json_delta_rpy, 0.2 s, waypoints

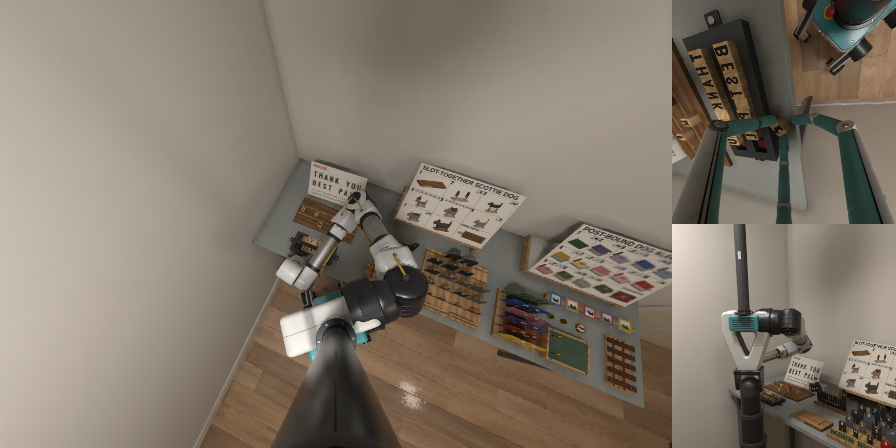R 310 71 24, 32 -11 -94, -17 97 -17, 28, tips 0 -20 200, 18 10 200, -18 10 200. Base. Camera 30 -21 1144, 34 -11 -93, -31 -95 0

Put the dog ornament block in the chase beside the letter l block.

{"arm": {"position": {"x": 1.9, "y": -0.1, "z": -4.2}, "rotation": {"roll": 0.1, "pitch": 0.0, "yaw": 0.0}, "grip": 0.11, "thumb": {"thumb_x": 0.0, "thumb_y": 3.8, "thumb_z": -0.1}, "index": {"index_x": -4.4, "index_y": -2.4, "index_z": 0.0}, "middle": {"middle_x": 3.3, "middle_y": -2.1, "middle_z": -0.1}}, "base": {"forward": 0.0, "left": 0.1, "turn_left": 0.0}}
